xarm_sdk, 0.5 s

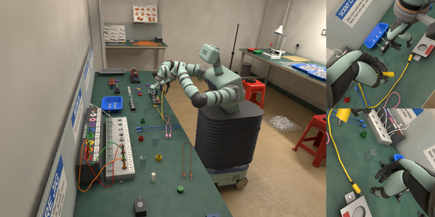R 621 -43 86, 1 -1 -100, 88 47 0, 21, tips 13 23 105, 20 56 106, 5 56 106. L 563 67 163, -10 -3 -99, -97 22 9, 6, tips 13 -31 104, 20 -49 105, 5 -49 105. Base. Camera 906 1446 747, -21 -87 -45, -98 21 5
right.set_servo_cartesian([621.3, -42.7, 85.7, 179.8, 0.7, 118.0])
right.set_gripper_position(220)
right.move_thumb(13.0, 22.5, 104.9)
right.move_index(20.1, 56.0, 105.6)
right.move_middle(5.0, 55.9, 105.7)
left.set_servo_cartesian([563.3, 66.7, 163.3, 175.0, -3.0, -102.5])
left.set_gripper_position(60)
left.move_thumb(12.5, -30.7, 103.9)
left.move_index(20.3, -49.2, 105.1)
left.move_middle(5.0, -48.6, 104.9)
base.move(0.0, 0.0, 0.0)

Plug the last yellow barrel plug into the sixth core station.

right.set_servo_cartesian([621.4, -42.5, 85.4, 179.8, 0.6, 118.0])
right.set_gripper_position(223)
right.move_thumb(12.9, 22.6, 104.9)
right.move_index(20.2, 56.1, 105.6)
left.set_servo_cartesian([563.5, 66.6, 163.2, 175.0, -3.0, -102.5])
left.set_gripper_position(0)
left.move_thumb(13.7, -37.6, 101.6)
left.move_index(19.2, -44.5, 103.6)
left.move_middle(5.0, -45.3, 103.5)
base.move(-0.1, -0.2, 0.0)
